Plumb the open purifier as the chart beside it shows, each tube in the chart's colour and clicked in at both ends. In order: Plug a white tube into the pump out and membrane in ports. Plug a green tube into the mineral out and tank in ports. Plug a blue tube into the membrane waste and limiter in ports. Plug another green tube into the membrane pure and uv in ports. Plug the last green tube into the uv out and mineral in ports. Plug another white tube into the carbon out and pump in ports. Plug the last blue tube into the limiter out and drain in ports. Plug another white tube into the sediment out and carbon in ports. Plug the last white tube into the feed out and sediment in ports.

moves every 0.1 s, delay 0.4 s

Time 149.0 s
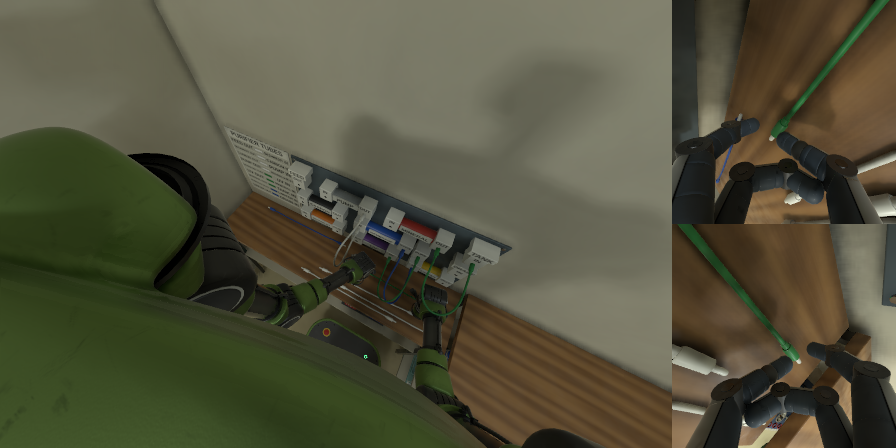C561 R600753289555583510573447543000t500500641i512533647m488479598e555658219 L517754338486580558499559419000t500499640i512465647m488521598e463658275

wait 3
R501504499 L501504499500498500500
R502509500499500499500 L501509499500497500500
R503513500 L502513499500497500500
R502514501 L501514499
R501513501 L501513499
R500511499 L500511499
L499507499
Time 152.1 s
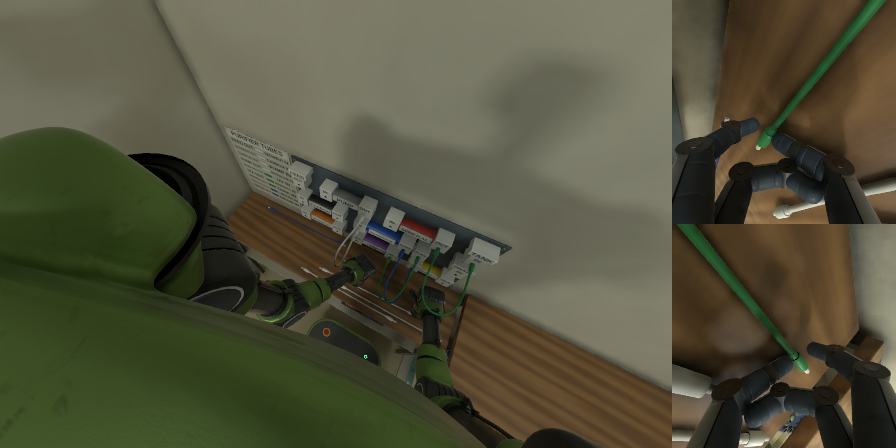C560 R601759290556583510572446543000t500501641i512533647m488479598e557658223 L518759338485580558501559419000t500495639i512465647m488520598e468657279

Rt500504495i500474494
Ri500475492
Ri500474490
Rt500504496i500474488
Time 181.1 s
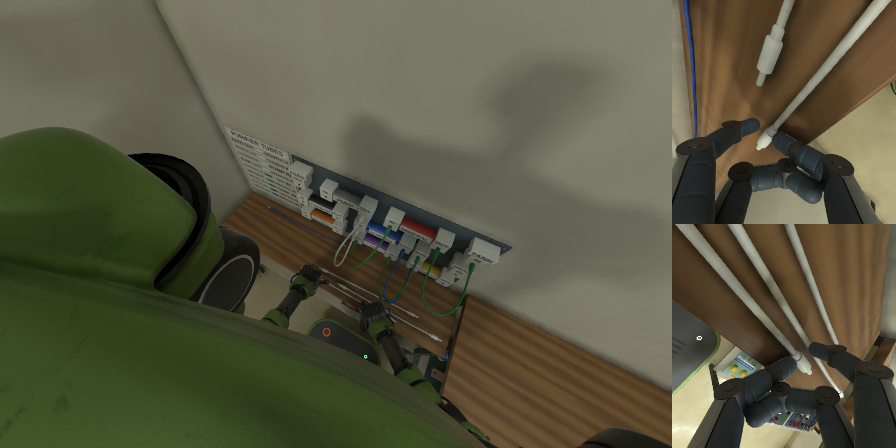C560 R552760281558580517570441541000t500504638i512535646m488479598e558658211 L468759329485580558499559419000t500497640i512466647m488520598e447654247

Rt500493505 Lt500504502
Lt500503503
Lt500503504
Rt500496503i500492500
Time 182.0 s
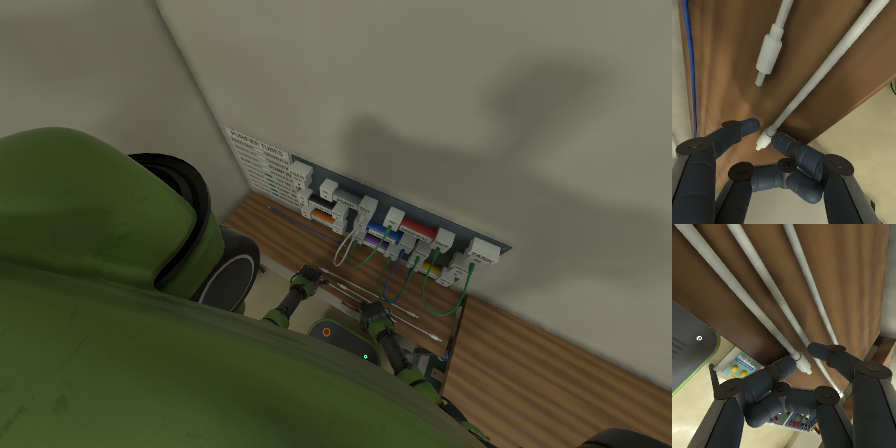C560 R552759281557580517570441541000t500504639i512528647m488479598e558658211 L468759329485580558499559419000t500496639i512466647m488520598e447654248

Rt500510493i500472486
Rt500511493
Rt500513493
Rt500515493
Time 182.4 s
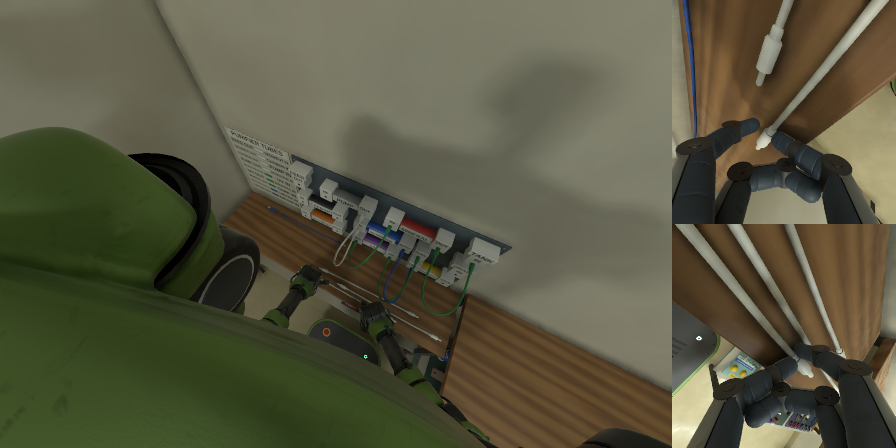C560 R552760281558580517570441541000t500505637i512518646m488479598e558658211 L468759329485580558499559419000t500496639i512466647m488520598e447654247

Rt500516492
hold
hold
Lt500500501i500510500
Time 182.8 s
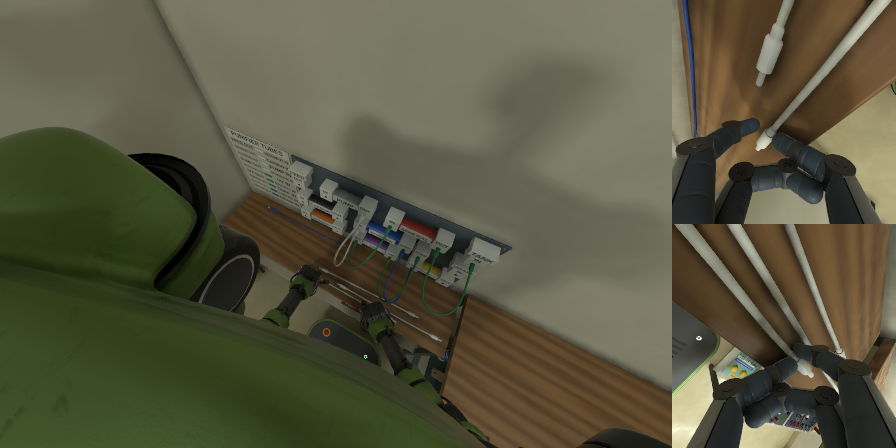C560 R552760281558580517570441541000t500505638i512518646m488479598e558658211 L468760329485580558499559419000t500496638i512466647m488521598e447654247

Lt500498500i500521500
Lt500494497i500525496
Lt500492495i500525494
Lt500490494i500528489
Lt500488492i500529486
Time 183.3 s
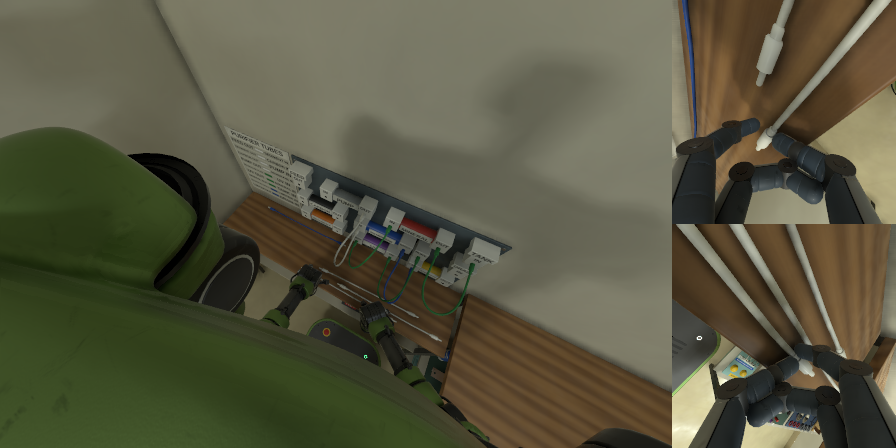C560 R552760281558580517570441541000t500507638i512519647m488480598e558658211 L468760329485580558499559419000t500496638i512470647m488521598e447654247

Lt500486491
Lt500484490
Lt500483489i500528487
Lt500481488
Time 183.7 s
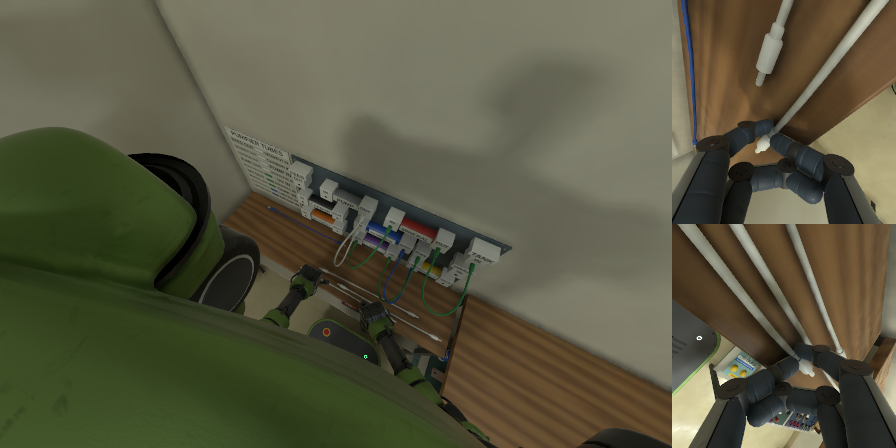C560 R552760280558580517570441541000t500507638i512519647m488480599e558658211 L468760329485580558499559419000t500494637i512481647m488520598e447654247

Lt500481486
hold
hold
R500494499 L500493499
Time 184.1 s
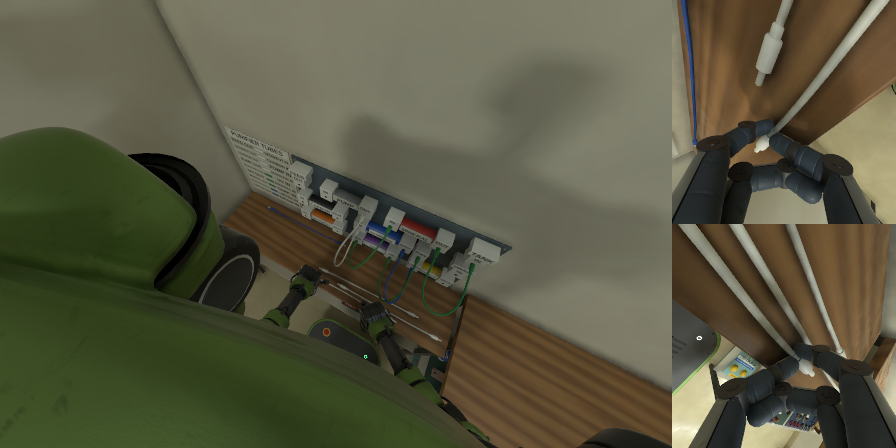C560 R552760281558580517570441541000t500507638i512519647m488480599e558658211 L468760329485580558499559419000t500493637i512480647m488519598e447654247

R500486499 L500485499
R499475498 L500474498
R499468496500499500500 L501466496500501499500
R499464494500496500500 L503460493500503498500
R500465490500492500500 L507456490500506496500
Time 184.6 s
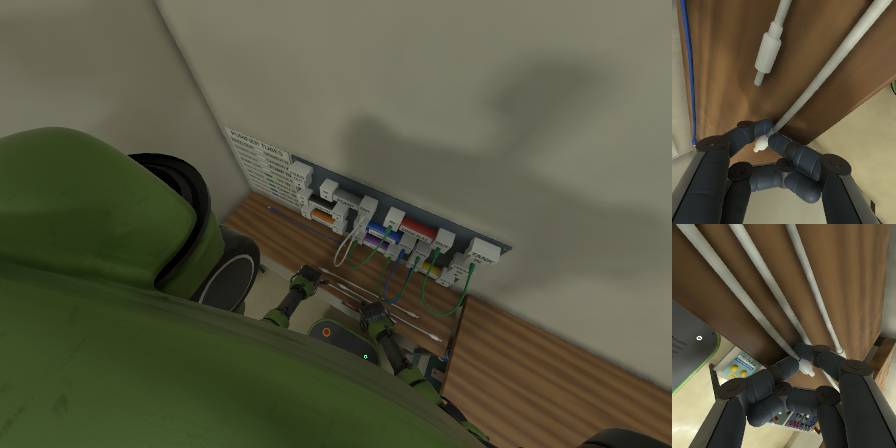C561 R552758280557580517570441541000t500506638i512519647m488480599e559658210 L468758328485580558499558419000t500493637i512480647m488519598e447654246

R501469487500487500500 L511455486500510494500
R502474484500483500500 L515455482500514492500
R504479482500480500500 L518456479499517490500
R505481482500477500500 L521458477499519489500
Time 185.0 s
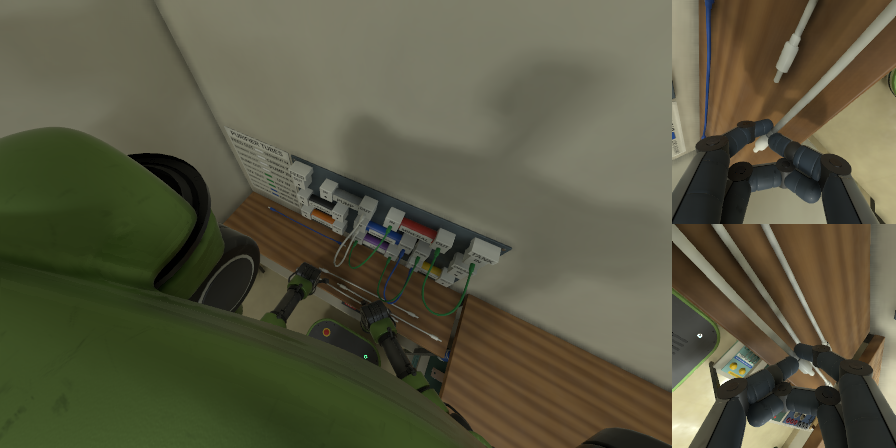C560 R552748279557580519568442544000t500506638i512519647m488481599e561657204 L469747327488581558498558419000t500493637i512480647m488519598e444651240

R505482484500476500500 L522458477499519489500
R505482486499475500500 L523459476500520488500
R504481489499475500500 L524459476500521488500
R503481491499475500500 L525460475500521488500
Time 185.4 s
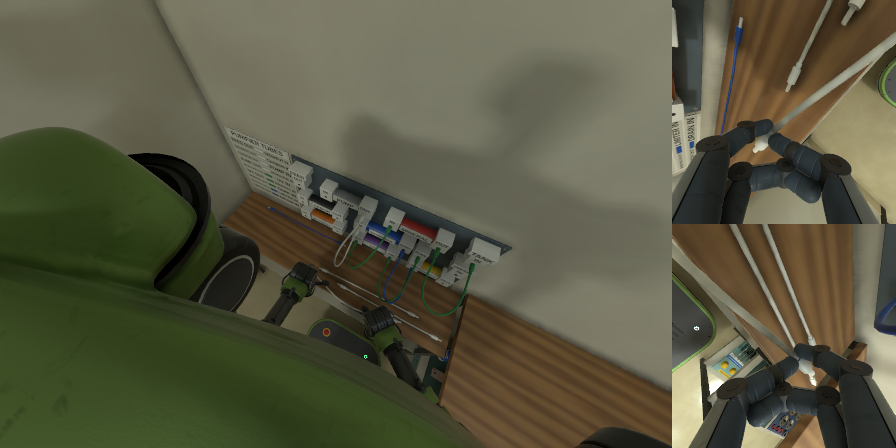C560 R552741275552581528560442554000t500506638i512519647m488481599e566654194 L474735322503581558492558419000t500493637i512480647m488519598e439646231

R502480493499476500500 L526461475500521488500
R502481495499477500500 L525463475500520489500
R501483497499480500500 L523467478500518490500
R501485498500483500500 L520473481500515491500
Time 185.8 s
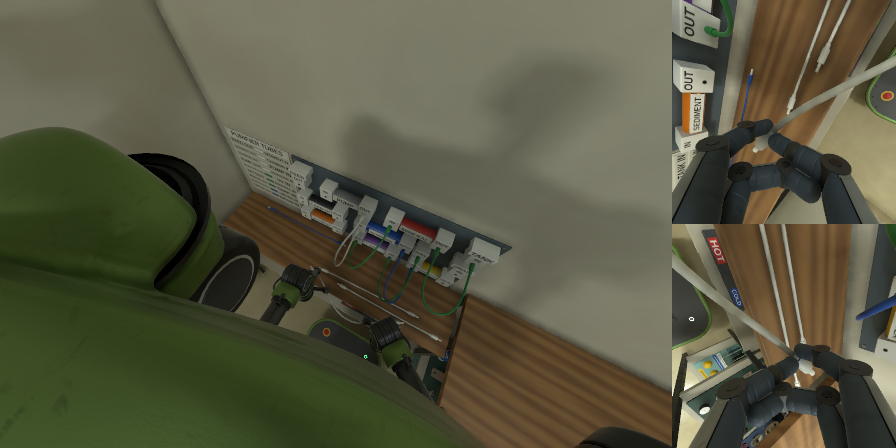C560 R553736271543581540544442569000t500506638i512519647m488481599e569651186 L481722315525580555482559422000t500493637i512480647m488519598e435641223

R500490500500489500500 L514482488500510494500
hold
L503496498
R500499500500499500500 L501499499500501499500
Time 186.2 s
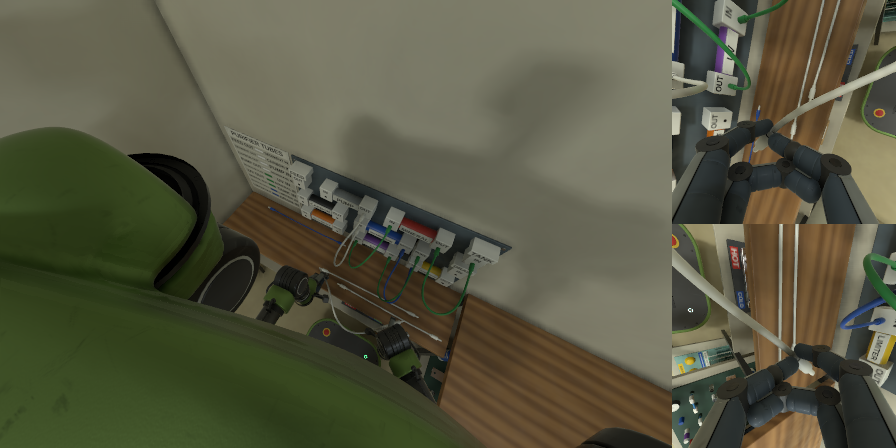C560 R554730270532582548526443578000t500506638i512519647m488481599e570648180 L490711307545576547473562426000t500493637i512480647m488519598e431636219

hold
L500500500
R500500500
hold
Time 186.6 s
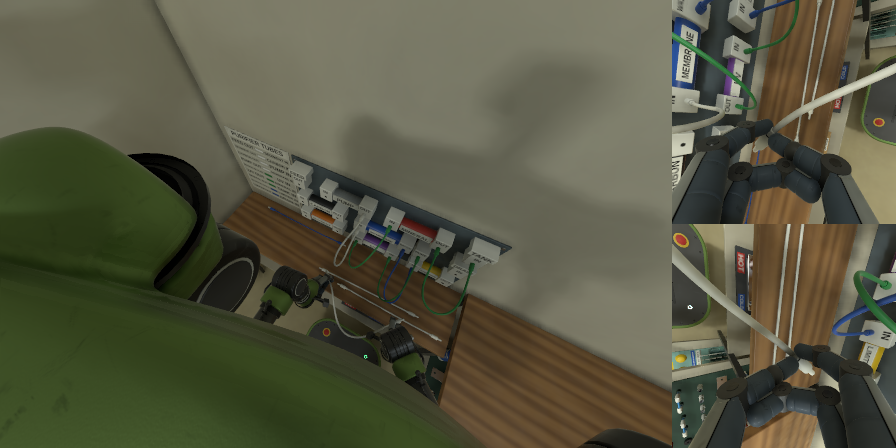C560 R554728270528582551520443580000t500506638i512519647m488481599e570648178 L493707304551574544470563428000t500493637i512480647m488519598e430636218

hold
R500500501 L500501501
R500501502
hold
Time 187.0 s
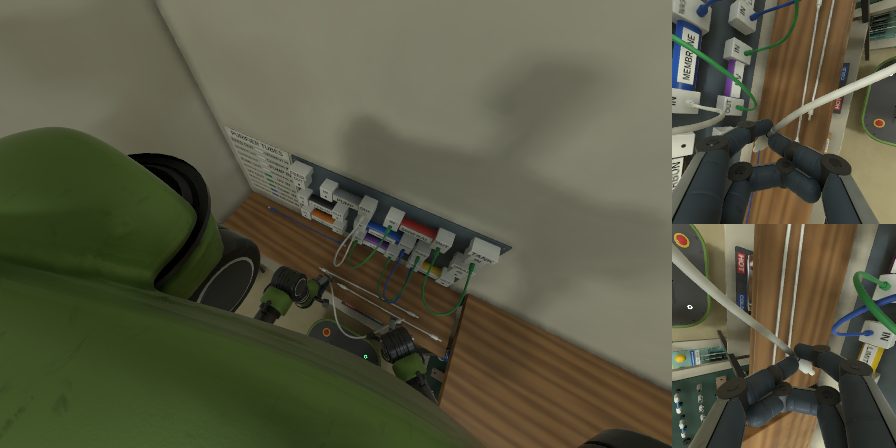C560 R554728270528581551520443580000t500506638i512519647m488481599e570648178 L493707304551574544470563428000t500493637i512480647m488519598e430636218

L500500501
hold
hold
hold
B500505500
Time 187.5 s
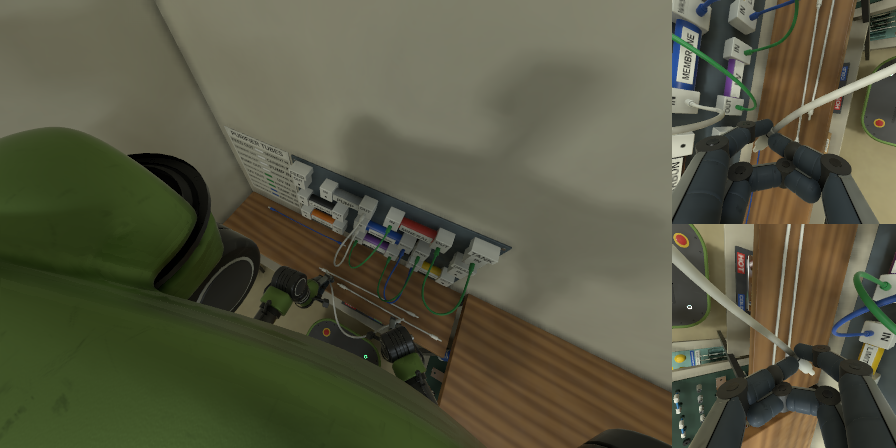C560 R554728270528581551520443580000t500506638i512519647m488481599e570648179 L493708305551574544470563428000t500493637i512480647m488519598e431636218

B500515500
B500527499
B500537499
B500546499
B500554499
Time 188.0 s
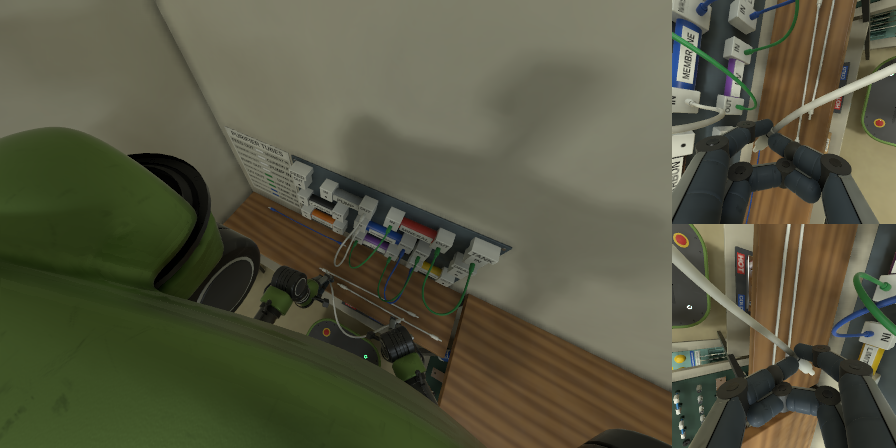C560 R552729271527581551520443580000t500506638i512519647m488481599e569648179 L491707305551574544470563429000t500493637i512480647m488519598e430636219

B500560499
B500564499
B500567499
B500567498
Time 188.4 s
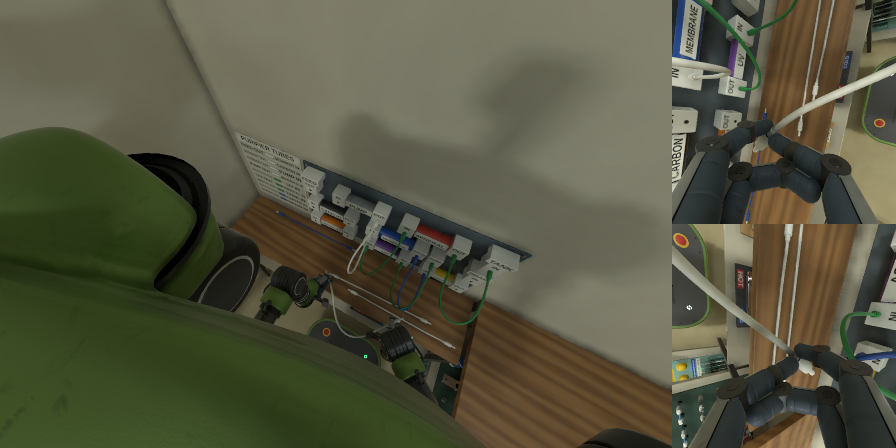C560 R553728271528581551520443580000t500506638i512519647m488481599e569648179 L492708305551574544471563428000t500493637i512480647m488519598e431636218

B500566498
B500563499
B500558499
B500551499
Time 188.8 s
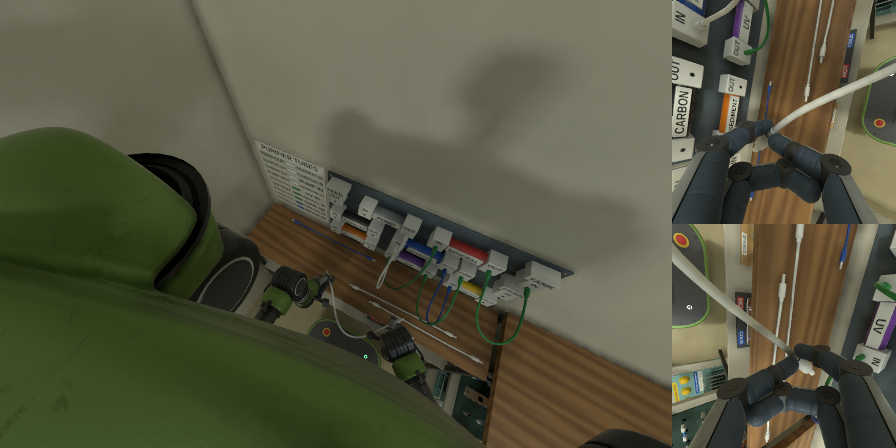C560 R554728270528581551520443580000t500506638i512519647m488481599e573648177 L493707305551574544470563428000t500493637i512480647m488519598e434636217

B501542499
B501533499
B500523499
B499512500
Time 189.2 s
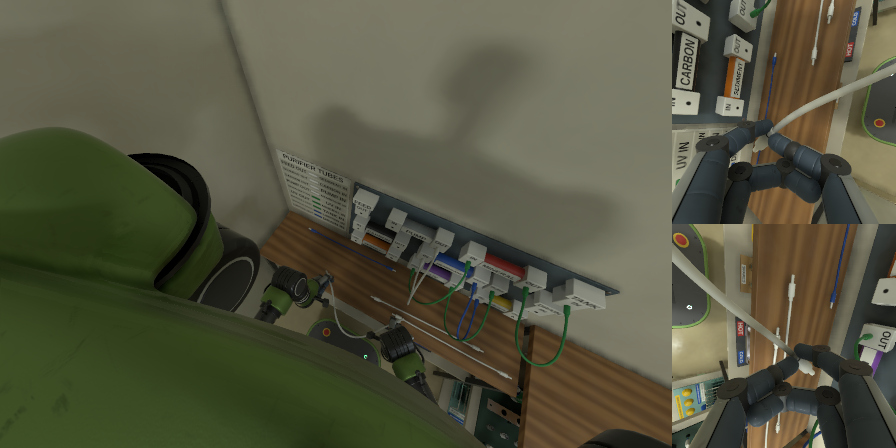C561 R554728270528581551520443580000t500506638i512519647m488481599e571648178 L493708304551574544471563428000t500493637i512480647m488519598e432636217

hold
hold
hold
hold
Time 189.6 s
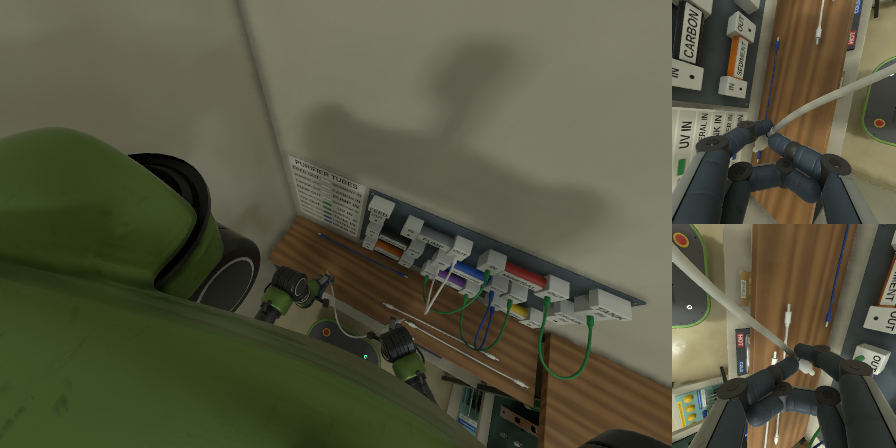C561 R555728269528582551520443580000t500506638i512519647m488481599e571648177 L493708304551574544471563428000t500493637i512480647m488519598e432636217

hold
hold
hold
hold
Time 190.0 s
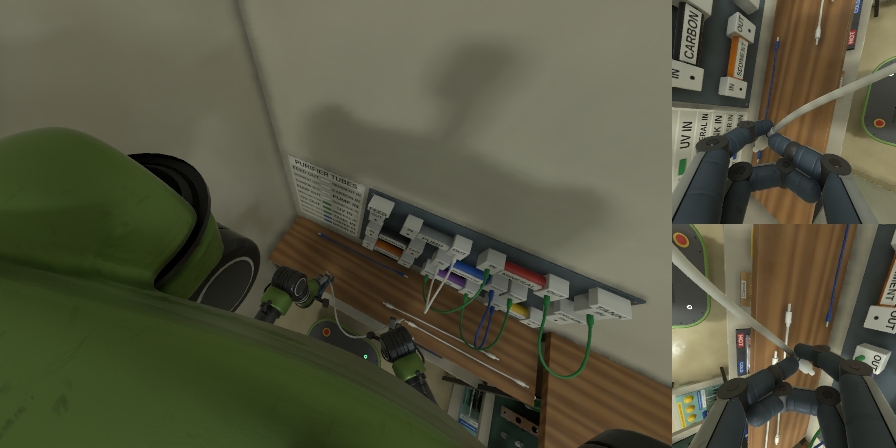C560 R553728270528581551520443580000t500506638i512519647m488481599e569648179 L492707305551574544470563428000t500493637i512480647m488519598e430636219

hold
R501499501 L502499500500501500500
R501496506500496500500 L510493503500504498500
R502492513500492500500 L520486507501509495500
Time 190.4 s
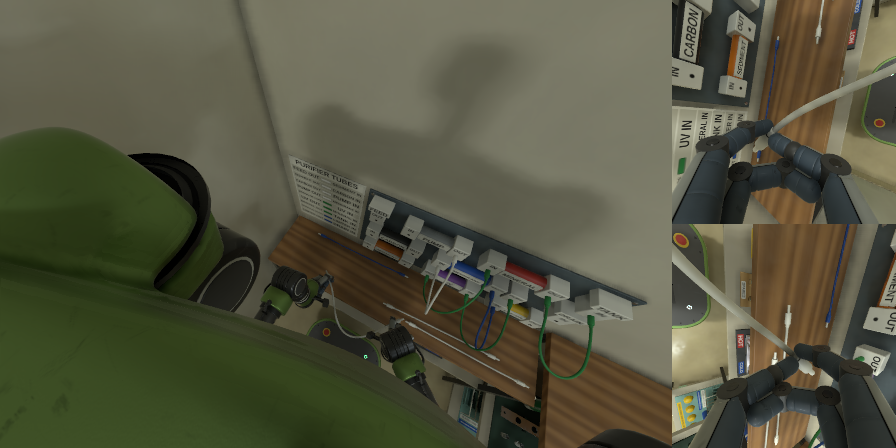C560 R554728270528581551520443580000t500506638i512519647m488481599e570648178 L493708305551574544471563428000t500493637i512480647m488519598e431636218

R503487522500487500500 L533478511502514492500
R504483529500484499500 L543472513502518489500
R505478534500481500500 L551468514502521488500
R506475538500480500500 L555466514502522487500
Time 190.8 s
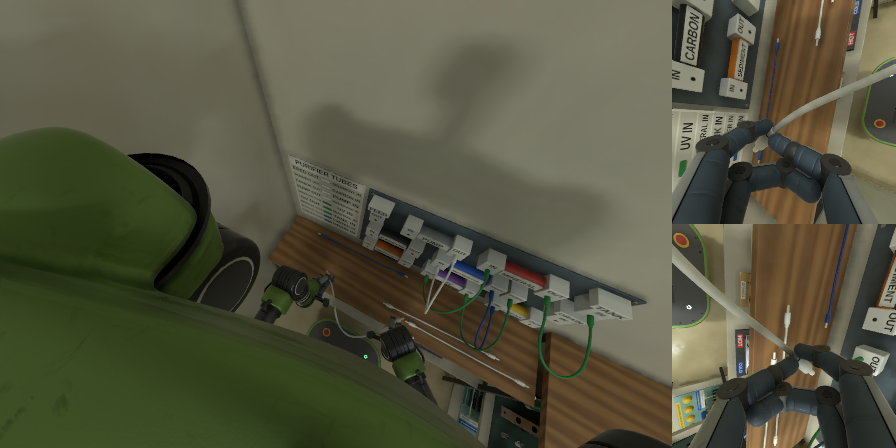C560 R554727272526581552518443580000t500506638i512519647m488481599e569648179 L495706305554573543469564430000t500493637i512480647m488519598e431637220

R507473540500479501500 L558466514503523486500
R508471542499479501500 L559465513503523486500
R509469542499478501500 L559465513504524486500
R512467541498478502500 L559465513504524486500
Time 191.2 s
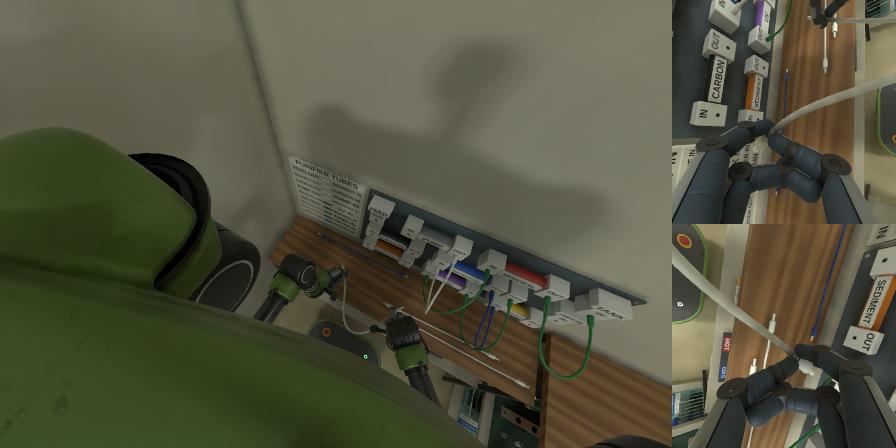C560 R555720283514582556500443582000t500506638i512519647m488481599e562650182 L512695310571563530463570439000t500493637i512480647m488519598e432643229

R516466541498478502500 L558466514503523487500
R520467540497479503500 L557468514503521487500
R522471538497482503500 L551472516502518489500
R522476535497486503500 L544478518502514491500
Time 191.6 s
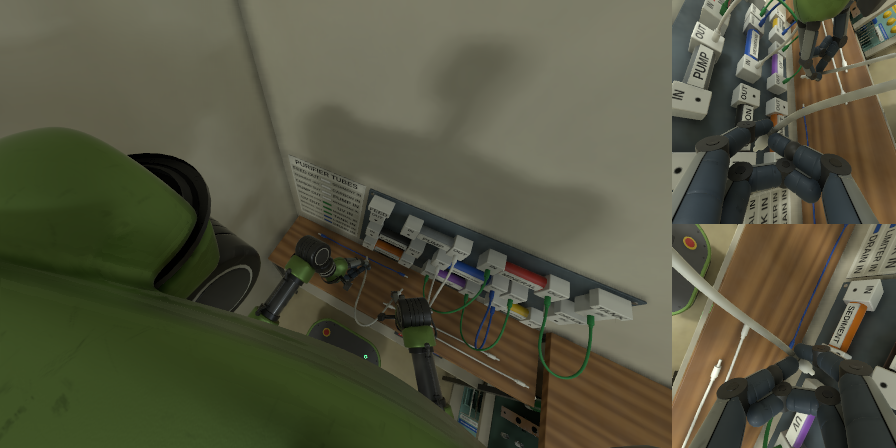C560 R557712294501582557484444581000t500506639i512519647m488481599e556654191 L528686313584553514460577451000t500493637i512480647m488519598e438651244

R519484530497491502500 L533484520502510494500
R516490525 L522491519
R510495516499498500500 L512495514
hold
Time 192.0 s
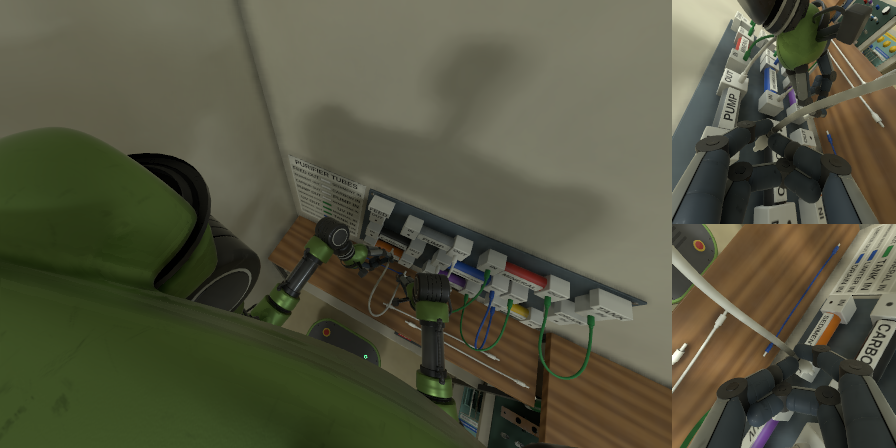C561 R564702307486584552469446578000t500506639i512519646m488481599e553657205 L546676318591541496461584462000t500493637i512480647m488519598e448657259

hold
hold
L500499499
hold
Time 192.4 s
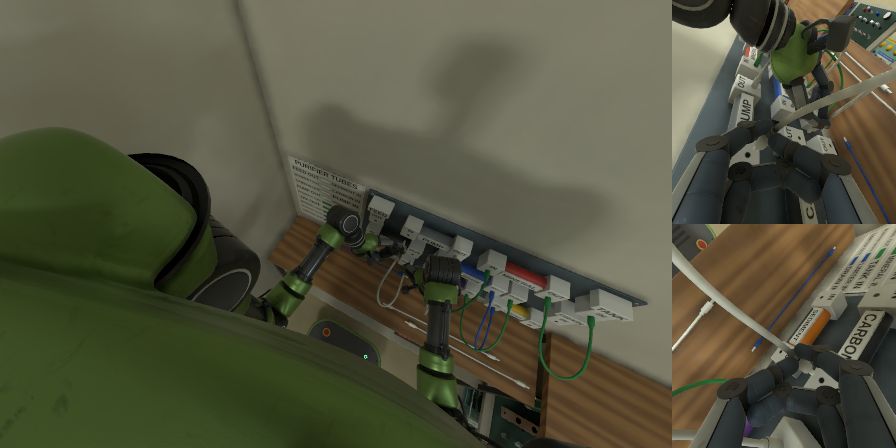C561 R567701312484585551467447578000t500506639i512519646m488481599e554658214 L551674322592539493461585464000t500493637i512480647m488519598e454658266

hold
hold
R499499499
L499499498
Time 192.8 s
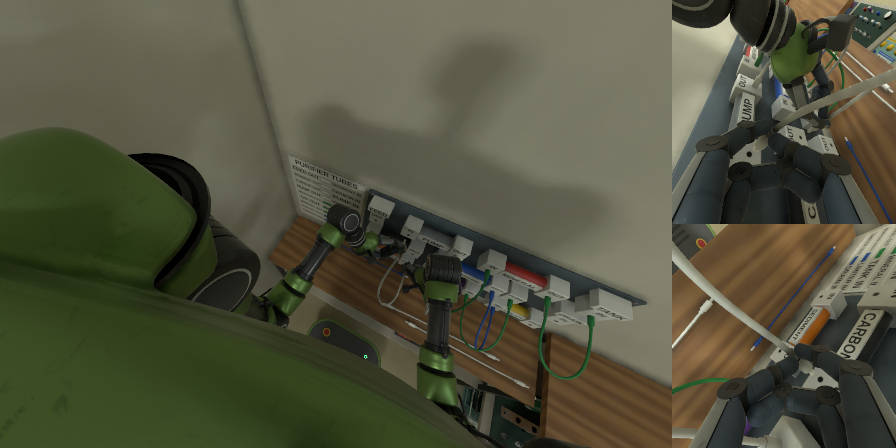C560 R567701313484585551467447578000t500506639i512519646m488481599e554658214 L551674322592539493461585464000t500493637i512480647m488519598e454658267

R499499498
hold
hold
hold
R503499504500499500500 L503501503501500499500
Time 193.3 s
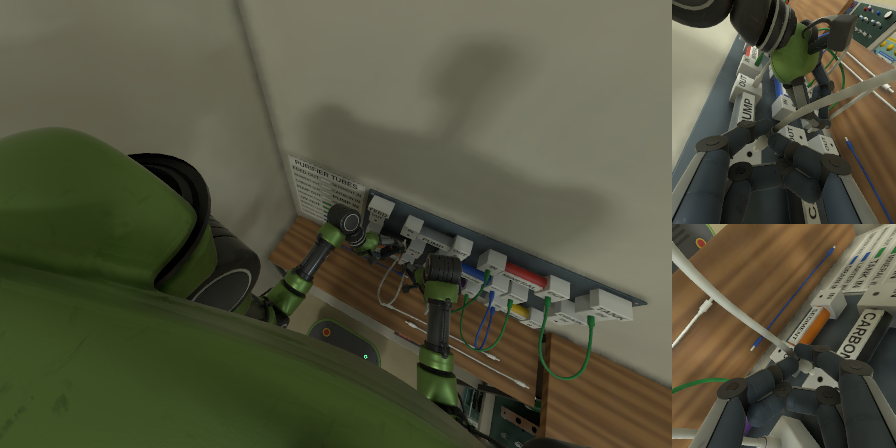C561 R567701313484585551467447578000t500506639i512519646m488481599e554658214 L551674322592539493461585464000t500493637i512480647m488519598e454658266

R505499508499499500500 L506502507502500499500
R507499512 L507502510
R507500513 L508501512502500499500
R506500512 L507501511
R506500510 L506500510
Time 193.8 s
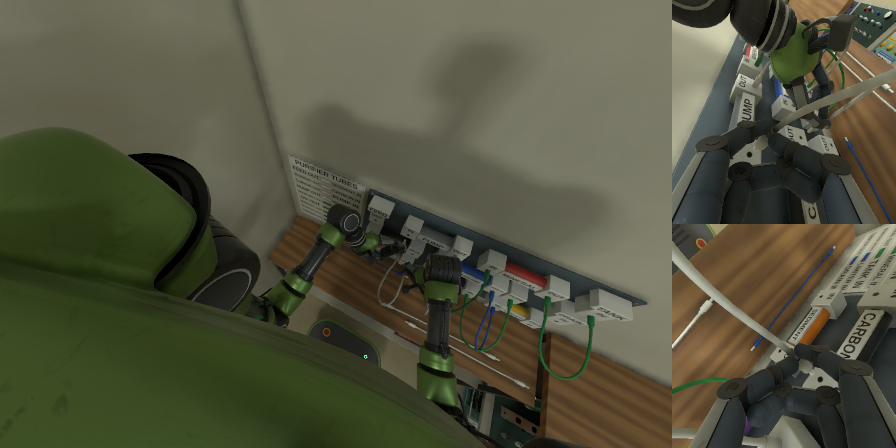C561 R567701313484585551466447578000t500506639i512519646m488481599e555658215 L551674323592539494462585464000t500493637i512480647m488519598e455658267

R504499506
R502499503 L501499503
hold
hold
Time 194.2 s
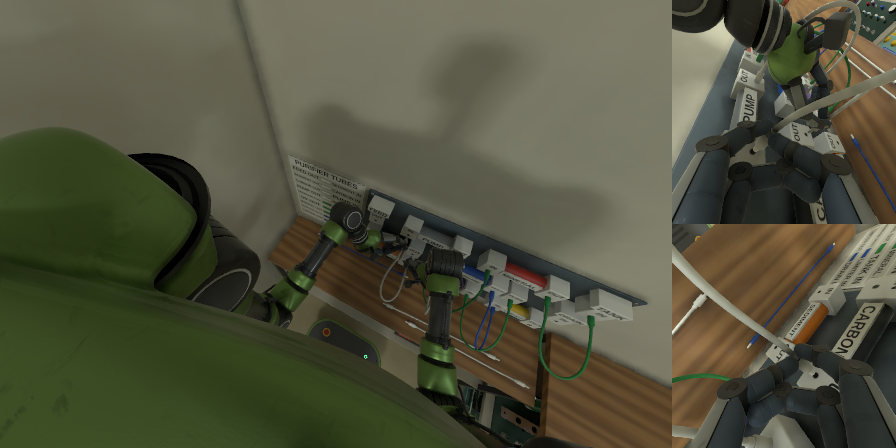C561 R570701317483585550466447578000t500506639i512519646m488481599e555658220 L554675326592538494462586466000t500493637i512480647m488519598e457658270

hold
R501499502 L501499502
R502499505 L503498505
R504499508 L504498508
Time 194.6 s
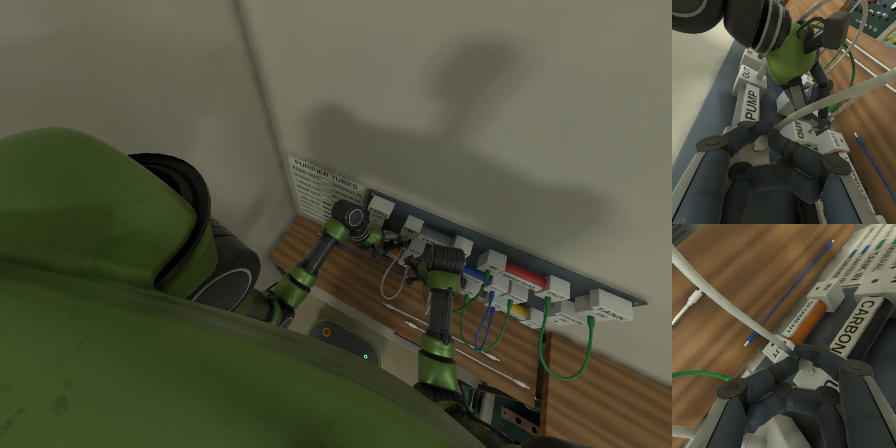C561 R570701318483585550466447578000t500506639i512519646m488481599e556658221 L554675328592538494462586466000t500492637i512480647m488519598e458658271

R506499510 L506498511
R508499513 L508498514t500499499
R509499516 L509499515t500499497
R508500517 L509499516t500498496
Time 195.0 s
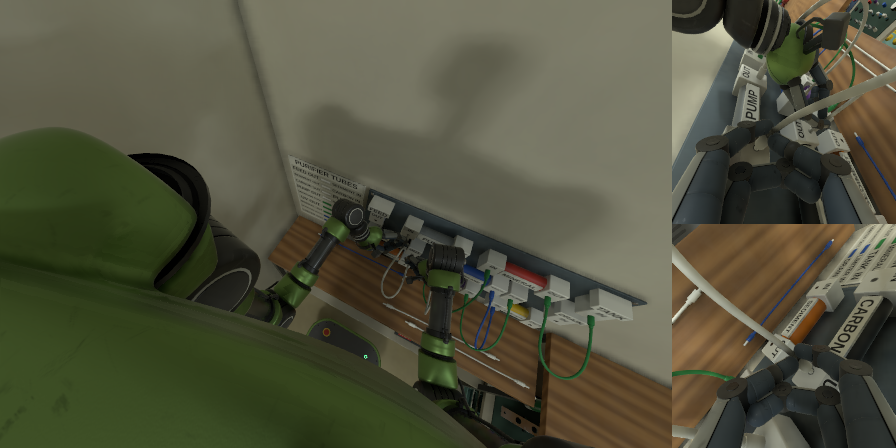C560 R571700320483585550466448578000t500506639i512519646m488481599e556658223 L555675329592538494462586466000t500492637i512480647m488519598e459658272

R509499518 L509500518t500492493
R509499518 L509501517t500486492
R509500517501501500500 Lt500480490
hold
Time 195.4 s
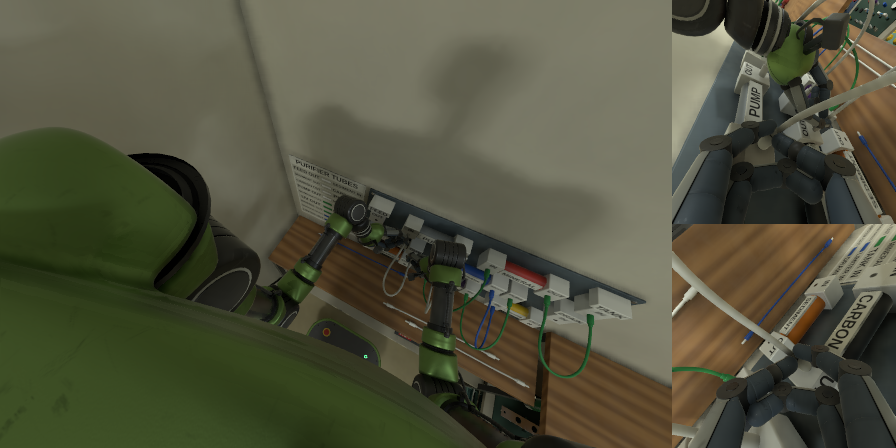C560 R573700323483585549466448578000t500505639i512517646m488480599e558658228 L557674332592538493462586467000t500498638i512486646m488521598e462658277

hold
hold
hold
R502500504 L501501502
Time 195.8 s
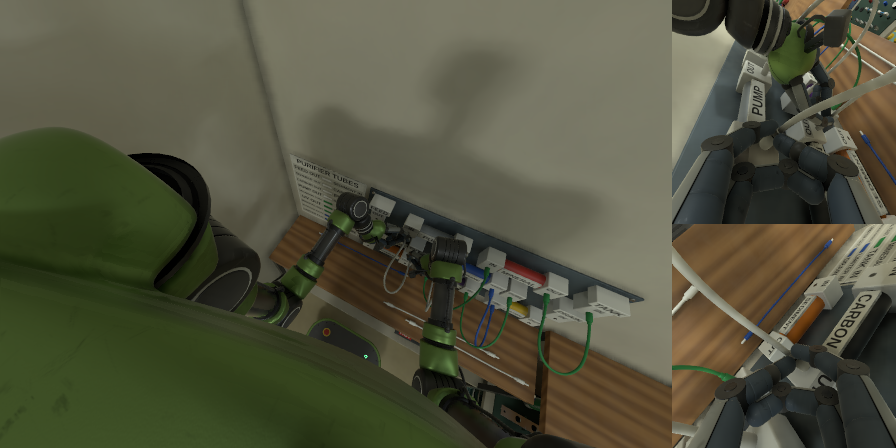C560 R574700325482585549465448578000t500503640i512515646m488480599e559658231 L558674335592538493462586467000t500497638i512485647m488521598e464658280

R496500494 L496501492
R495500492 L495501490
hold
R498499496 L497499496
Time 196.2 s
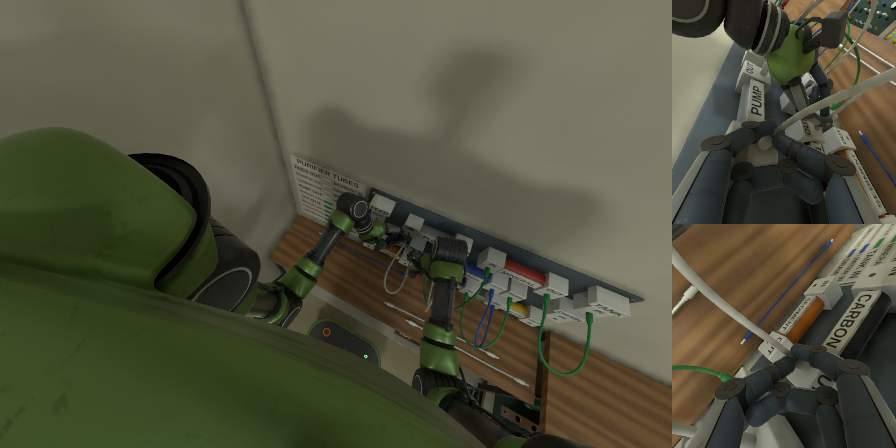C560 R574700325482585549465448578000t500503640i512516646m488480599e559658231 L558674334592538493462586467000t500496638i512484647m488521598e464658279

R499499499 L499499499
R500499500 L500498500
L500499500
hold
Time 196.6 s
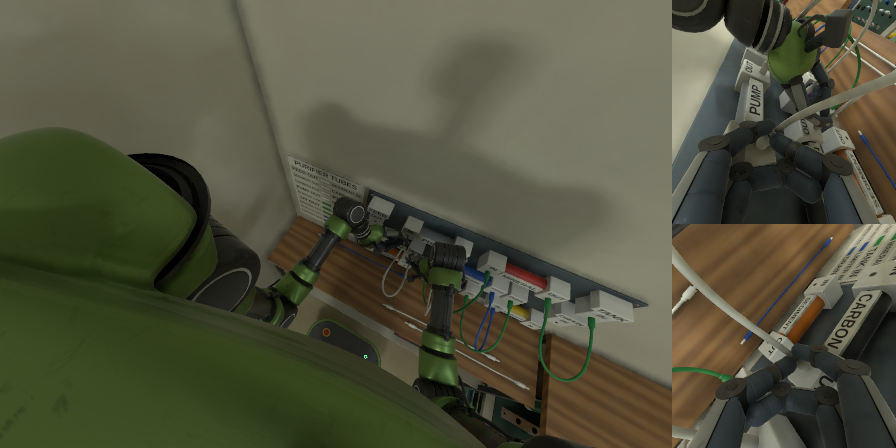C561 R571700320483585550466447578000t500504640i512516646m488480599e555658222 L555675329592538494462586466000t500494638i512482647m488520598e458658271

hold
hold
Rt500494501i500518500
R499499499t500491501i500520499
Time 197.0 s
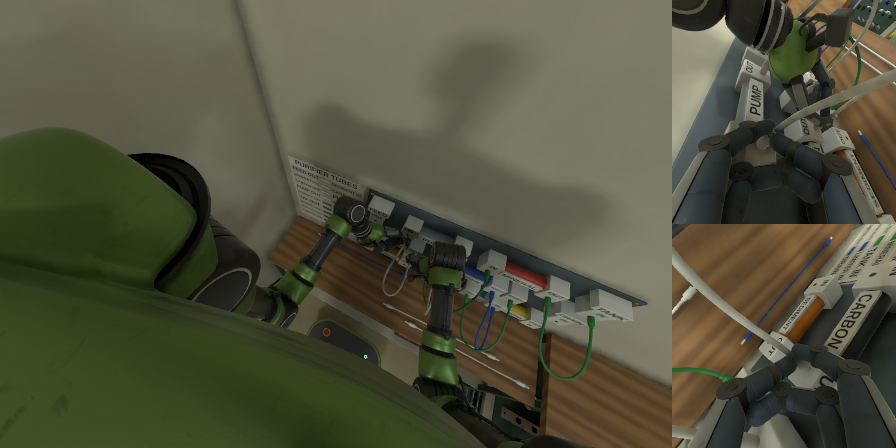C561 R572700321483585550466447578000t500504640i512517646m488480599e556658223 L556675331592538494462586466000t500494638i512482647m488520598e460658273

Rt500488502
Rt500493501i500521498
Rt500502500i500508500
Rt500506499i500501501
Ri500495502
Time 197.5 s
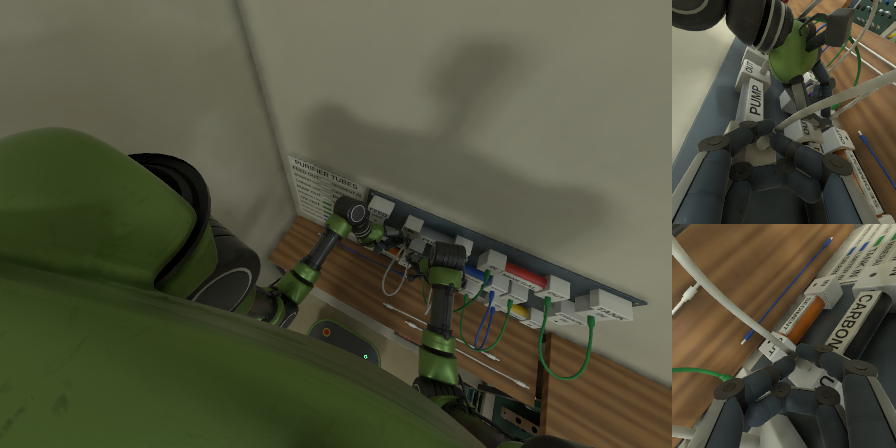C561 R572700321483585550466447578000t500499640i512530645m488479598e556658224 L556675331592538494462586466000t500494638i512482647m488520598e460658273

Rt500504500
Rt500502500
hold
Rt500502499
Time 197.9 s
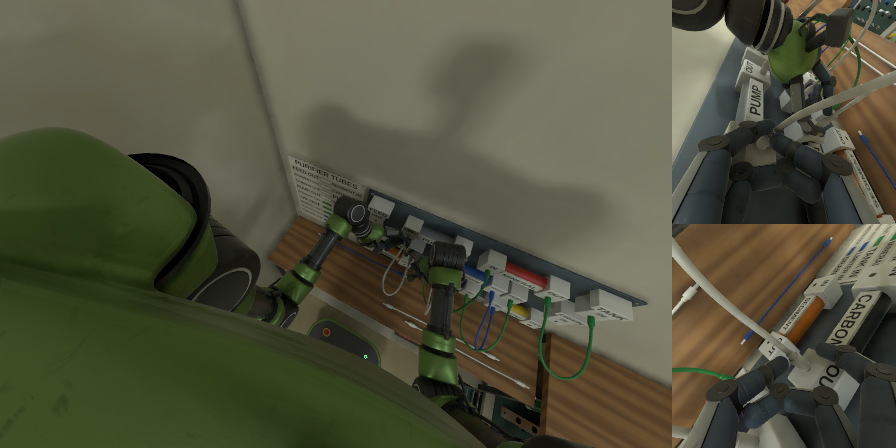C561 R572700321483585550466447578000t500499640i512539646m488478598e556658224 L556675331592538494462586466000t500494638i512482647m488520598e460658273

Rt500503498
Rt500504498
Rt500505498
Lt500502501i500504498
Rt500503499 Lt500503502i500479500
Rt500501500 Lt500504503i500480499
Rt500499501 Lt500504503i500479499
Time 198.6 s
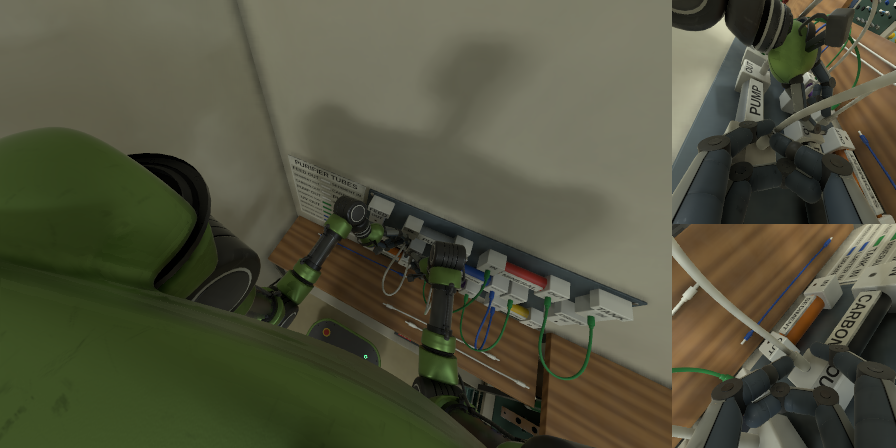C561 R572700321483585550466447578000t500502640i512536646m488479598e556658224 L556675331592538494462586466000t500494638i512482647m488520598e460658273

Rt500498501 Lt500501501i500489499
Rt500497501 Lt500497499i500500501
Lt500496498i500506501
Lt500493496
